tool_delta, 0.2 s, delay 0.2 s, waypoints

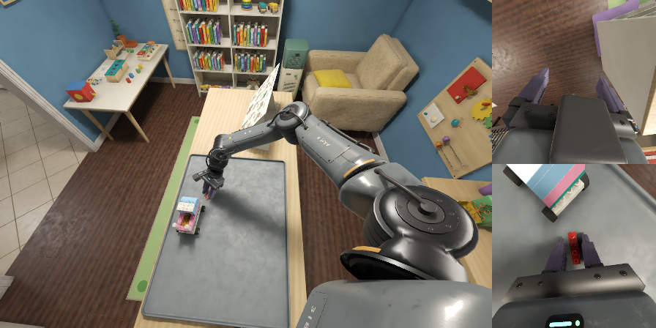R -177 798 341, -32 88 -36, -74 0 67, 31. L -390 729 -542, 0 100 0, 58 0 82, 94. Base. Head -55 58. Camera 827, 0 85 53, 100 0 0

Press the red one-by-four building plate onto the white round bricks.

R498500504499500501469 L500500500 B500500500 E502500
